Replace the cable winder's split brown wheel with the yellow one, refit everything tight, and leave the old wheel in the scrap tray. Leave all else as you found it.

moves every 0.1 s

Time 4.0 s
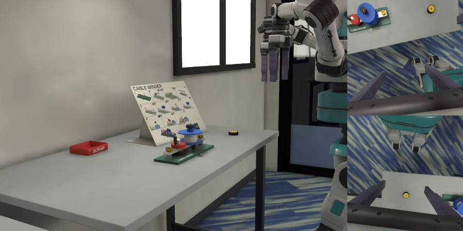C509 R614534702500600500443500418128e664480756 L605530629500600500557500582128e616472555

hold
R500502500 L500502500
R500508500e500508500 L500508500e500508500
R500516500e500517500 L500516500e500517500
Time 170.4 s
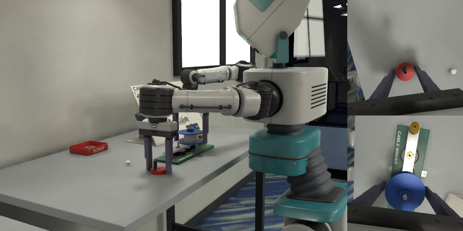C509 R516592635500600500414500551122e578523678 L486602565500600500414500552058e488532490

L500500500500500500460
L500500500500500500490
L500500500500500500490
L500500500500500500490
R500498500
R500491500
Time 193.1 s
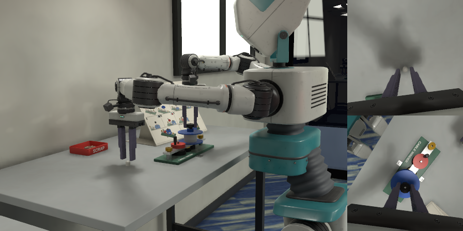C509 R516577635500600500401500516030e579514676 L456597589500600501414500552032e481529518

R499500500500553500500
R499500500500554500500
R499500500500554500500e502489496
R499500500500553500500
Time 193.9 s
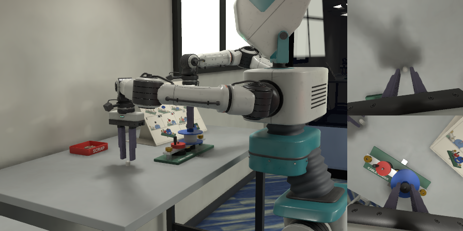C509 R516577635500600500523500597030e580507673 L456597589500600501414500552032e481529518

R498500501500553500500e502487494
R499500501500553500500
R499500501500554500500
R499500501500554500500
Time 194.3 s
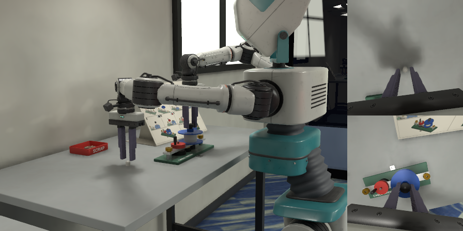C509 R516577635500600500586500550030e581501671 L456597589500600501414500552032e481529518

R499500501500553500500
R499500501500553500500
R499500501500554500500
R499500501500554500500
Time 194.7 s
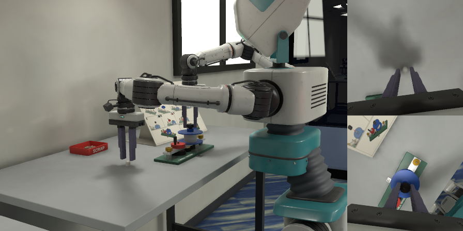C509 R516577635500600500596500471030e582497668 L456597589500600501414500552032e481529518

R499500501500554500500e503484488
R500500501500545500500
R500500501501524500500
hold
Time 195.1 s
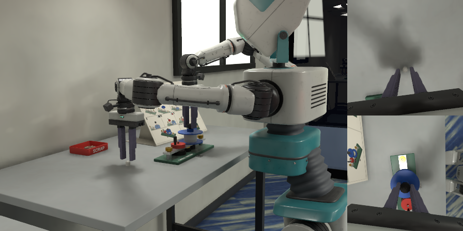C509 R516577635500600500569500428030e583492664 L456597589500600501414500552032e481529518

hold
R500500501500500500513
hold
hold
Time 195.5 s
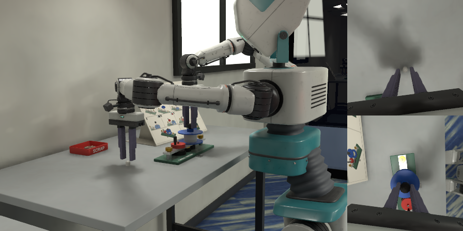C509 R516577635500600500569500427030e583492664 L456597589500600501414500552032e481529518

hold
hold
hold
R500500500500498500500
R500500500500482500500
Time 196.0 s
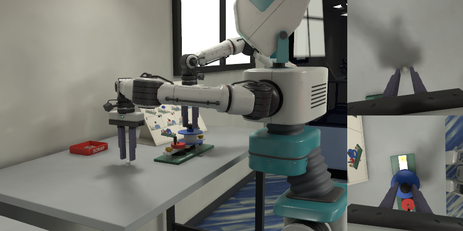C509 R516577635500600500570500428043e583492664 L456597589500600501414500552032e481529518

R500500500500462500500
R500500500500452500500
R500500500500449500500
R500500500500448500500
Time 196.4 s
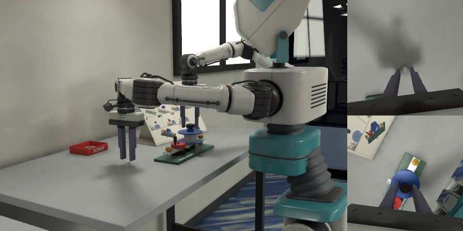C509 R516577635500600500597500477043e582497668 L456597589500600501414500552032e481529518

R500500500500449500500
R500500500500449500500
R500500500500449500500
R500500500500449500500
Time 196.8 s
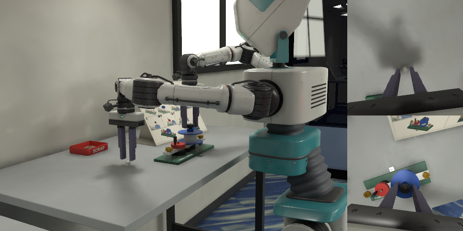C509 R516577635500600500579500561043e581502671 L456597589500600501414500552032e481529518

R500500500500449500500
R500500500500449500500e499508504
R500500500500448500500
R500501500500448500500
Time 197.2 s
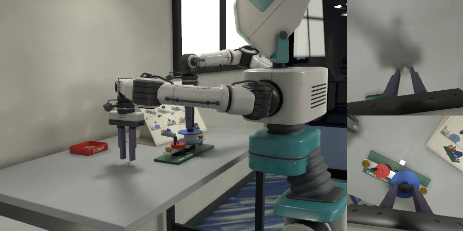C509 R516577635500600500513500599043e580507673 L456597589500600501414500552032e481529518

R500501500500449500500
R500500500500449500500
R500500500500449500500
R500500500500449500500e499506502
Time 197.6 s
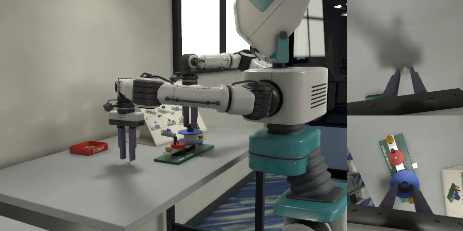C509 R516577635500600500447500585043e579511675 L456597589500600501414500552032e481529518

R500500499500449500500
R500500500500449500500
R500500500500448499500
R500500500500448499500
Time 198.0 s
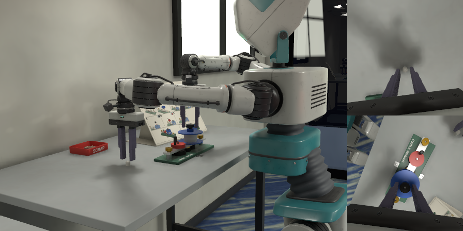C509 R516577635500600500401500513043e579514676 L456597589500600501414500552032e481529518

R499500500500449500500
R500500500500449500500e499505501
R500500500500450500500
R500500500500466500500
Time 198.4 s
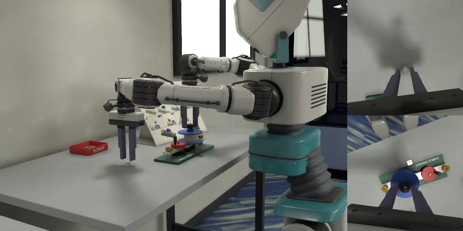C509 R516577635500600500420500440043e578517676 L456597589500600501414500552032e481529518

R500500500500487500500
hold
R500500500500500500460
R500500500500500500460
R500500500500501500460
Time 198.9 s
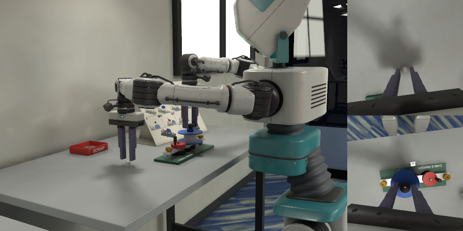C509 R516577635500600500428500431043e578518676 L456597589500600501414500552032e481529518

hold
R500500500500500500460
hold
R500500500500501500500
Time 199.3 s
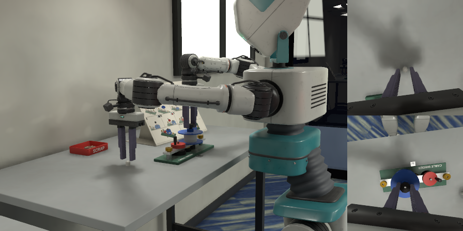C509 R516577635500600500427500431030e578518676 L456597589500600501414500552032e481529518

R500500500500518500500
R500501500500539500500
R500501499500549500500
R500501499500551500500e502490498
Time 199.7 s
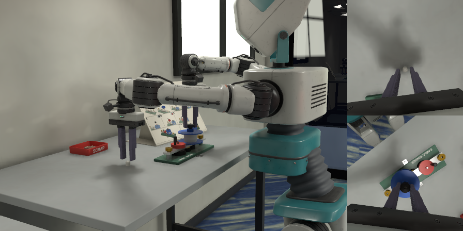C509 R516577635500600500402500482030e578517676 L456597589500600501414500552032e481529518

R500501499500551500500
R499501499500551500500
R499501499500552500500
R499501499500552500500
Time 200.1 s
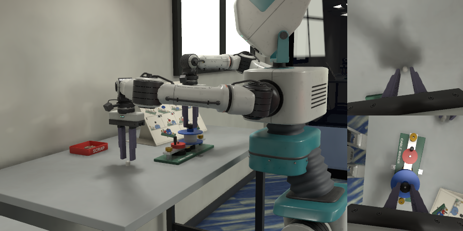C509 R516577635500600500418500557030e579513675 L456597589500600501414500552032e481529518

R499501499500552500500
R498501500500552500500e501490496
R498501500500551500500
R498501500500551500500
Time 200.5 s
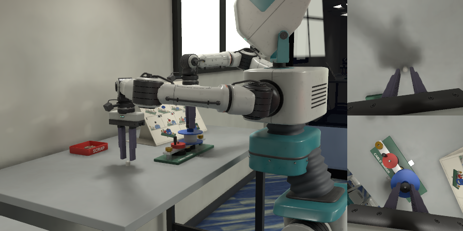C509 R516577635500600500482500598030e580509674 L456597589500600501414500552032e481529518

R498501500500552500500
R498501500500552500500
R498501501500552500500e503488495
R498501501500552500500
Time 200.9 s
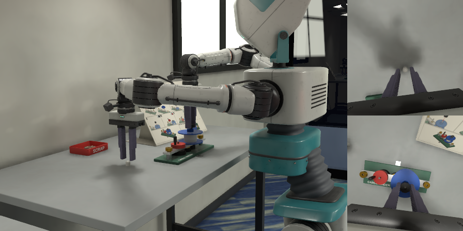C509 R516577635500600500558500582030e581504672 L456597589500600501414500552032e481529518

R498501501500552500500
R498501501500552500500
R498501502500552500500
R499501502500551500500
